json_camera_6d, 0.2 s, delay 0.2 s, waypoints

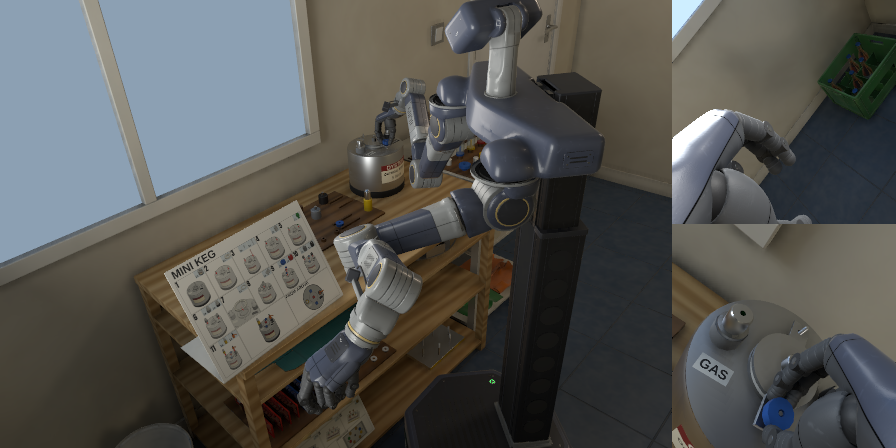R 182 -303 1952, 8 85 52, -67 -34 66, 19, tips 14 29 124, 24 62 126, 6 65 125, -10 40 60, -21 39 54. L -5 292 908, 9 85 52, 93 -26 27, 45, tips 15 -17 124, 24 -76 126, 7 -77 125, -10 -40 66, -21 -39 60. Base. Camera 979, -8 -85 -52
{"right": {"position": [0.182, -0.303, 1.952], "rotation": [-0.734, 0.403, -0.547, -0.675, -0.336, 0.657], "gripper": 0.019, "thumb": [0.014, 0.029, 0.124], "index": [0.024, 0.062, 0.126], "middle": [0.006, 0.065, 0.125], "ring": [-0.010, 0.040, 0.060], "little": [-0.021, 0.039, 0.054]}, "left": {"position": [-0.005, 0.292, 0.908], "rotation": [-0.366, -0.459, 0.810, 0.927, -0.260, 0.271], "gripper": 0.045, "thumb": [0.015, -0.017, 0.124], "index": [0.024, -0.076, 0.126], "middle": [0.007, -0.077, 0.125], "ring": [-0.010, -0.040, 0.066], "little": [-0.021, -0.039, 0.060]}, "base": [0.000, 0.000, 0.000]}

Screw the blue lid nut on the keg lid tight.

{"right": {"position": [0.182, -0.303, 1.952], "rotation": [-0.985, -0.002, 0.170, 0.145, -0.527, 0.837], "gripper": 0.005, "thumb": [0.017, 0.045, 0.120], "index": [0.022, 0.052, 0.123], "middle": [0.006, 0.056, 0.122], "ring": [-0.010, 0.041, 0.058], "little": [-0.021, 0.040, 0.052]}, "left": {"position": [-0.005, 0.292, 0.908], "rotation": [-0.360, -0.461, 0.811, 0.929, -0.261, 0.264], "gripper": 0.045, "thumb": [0.015, -0.018, 0.124], "index": [0.024, -0.076, 0.126], "middle": [0.007, -0.077, 0.125], "ring": [-0.010, -0.041, 0.065], "little": [-0.021, -0.040, 0.060]}, "base": [0.000, 0.000, -0.001]}
